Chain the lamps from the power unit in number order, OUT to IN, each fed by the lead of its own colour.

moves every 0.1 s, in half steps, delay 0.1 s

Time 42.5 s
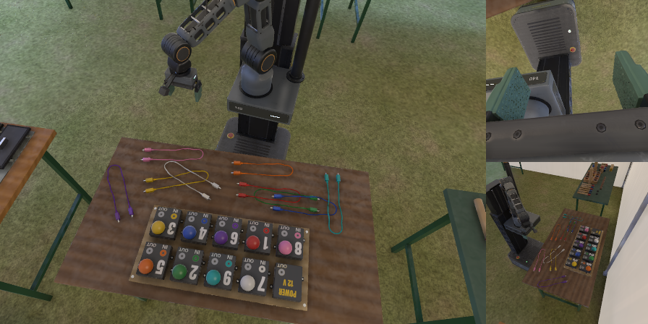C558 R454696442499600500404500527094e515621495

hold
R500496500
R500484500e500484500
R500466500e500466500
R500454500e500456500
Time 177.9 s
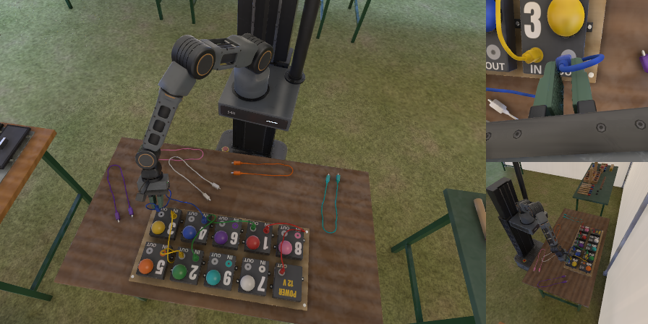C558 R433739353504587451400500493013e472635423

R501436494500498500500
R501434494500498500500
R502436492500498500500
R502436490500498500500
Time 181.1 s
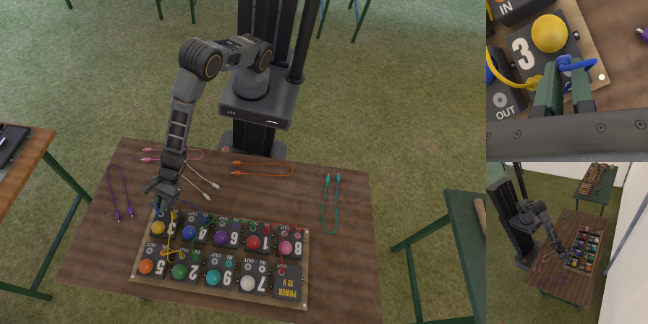C558 R434746352469573440411499545013e476638418

R501500504509498496500
R501500504513490495500
R501500504514486493500
R501500506514486493500
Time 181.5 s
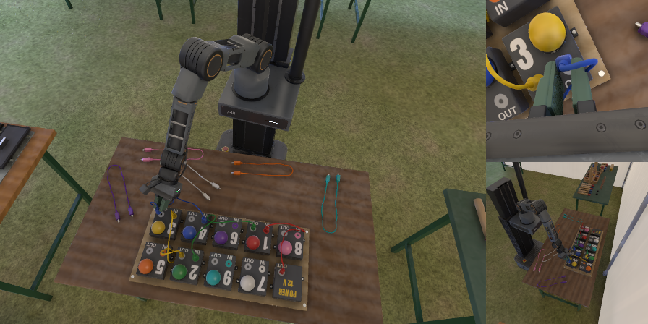C558 R434746352473579444410499543013e476637419

R501498506511488494500
R501500504511490496500
R501500504511490496500
R501500504511490496500
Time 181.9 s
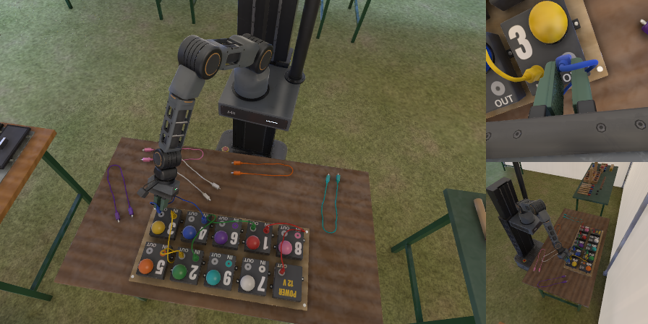C558 R434746353480584449406499535013e475637420

R501500506509490494500
R501500504507494497500
hold
hold
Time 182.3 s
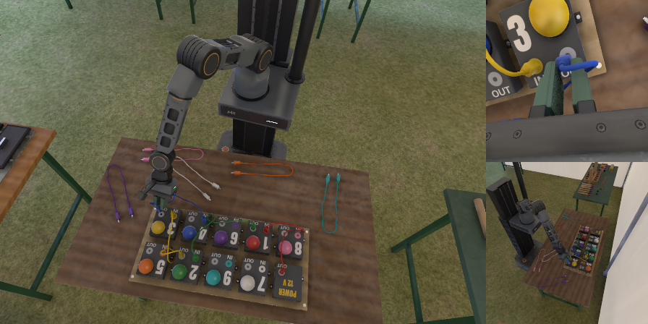C558 R434746354485587453404500530013e475637420

R500500500
hold
R500502500
R498512498
R497520493
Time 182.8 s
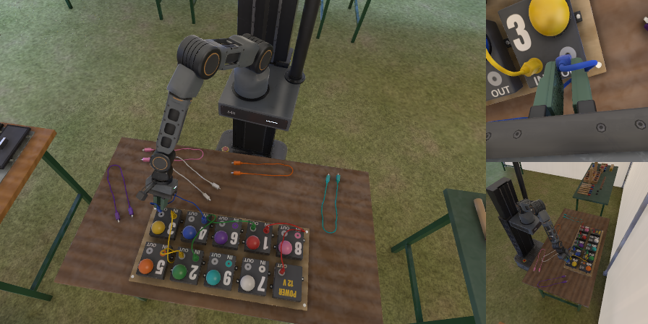C558 R434746354485587453404500530013e475638420

R497522495
R498516498
R502516502
R502518502
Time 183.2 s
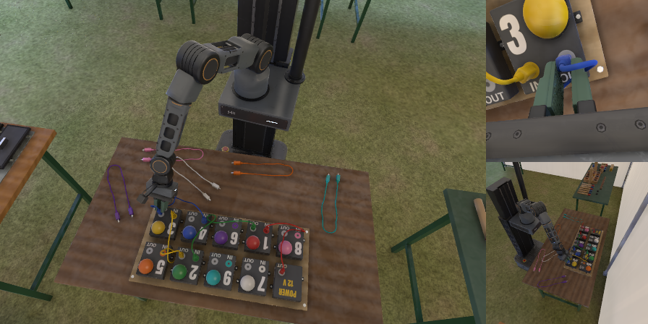C558 R434750353485587453404500530013e474641418

R504524503
R503528505
R503528505
hold
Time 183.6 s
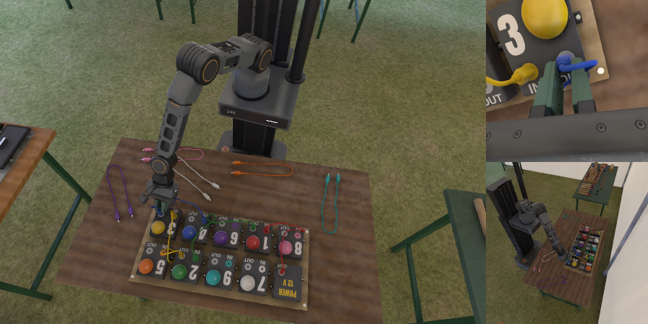C558 R434752353485586452404500530013e473642418

R503520505
hold
R503518505505500497504
R502510502
